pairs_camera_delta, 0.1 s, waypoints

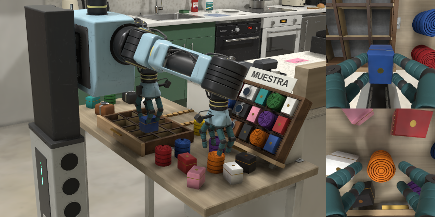R 174 125 1444, -1 95 32, -55 -27 79, 55, tips 19 -36 131, 19 35 131, -19 35 131, -19 -35 131. L -51 31 1590, -1 95 32, 55 27 -79, 33, tips 19 25 130, 19 -25 131, -19 -25 131, -19 25 130. Base. Camera 662, 1 -95 -32

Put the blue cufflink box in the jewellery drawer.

R: position x=+0 y=+20 z=+9 rotation rx=+0.0 ry=+0.0 rz=-0.1 grip=+1 thumb thumb_x=+0 thumb_y=+0 thumb_z=+0 index index_x=+0 index_y=+0 index_z=+0 middle middle_x=+0 middle_y=+0 middle_z=+0 ring ring_x=+0 ring_y=+0 ring_z=+0 | L: position x=+0 y=+23 z=+9 grip=-15 thumb thumb_x=+0 thumb_y=-19 thumb_z=-6 index index_x=+0 index_y=+32 index_z=-14 middle middle_x=+0 middle_y=+32 middle_z=-14 ring ring_x=+0 ring_y=-31 ring_z=-14 | base forward=+1 left=+0 turn_left=+0.0
